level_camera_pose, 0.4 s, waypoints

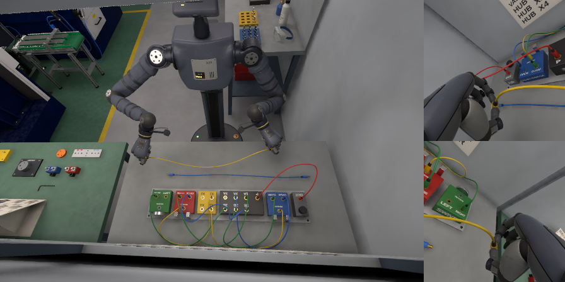R -409 870 397, -23 97 -8, -25 -14 -96, 2, tips 17 34 106, 19 57 108, 7 46 62, -10 43 55, -22 42 50. L 238 868 421, 29 94 -17, -48 29 83, 2, tips 17 -34 106, 19 -57 109, 7 -46 62, -10 -43 55, -22 -42 50. Base. Camera 1053, -7 87 49, 100 8 0
R398718349477597492475486404002t500500500i500500500m500500500r500500500l500500500 L559717355529594483452529583002t500500500i500500500m500500500r500500500l500500500 B500500500

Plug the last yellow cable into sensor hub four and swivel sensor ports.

R403699343510598483459489410000t501509495i501491495l501500500 L552699351504594467425525562000t501491496i501510494m500500499
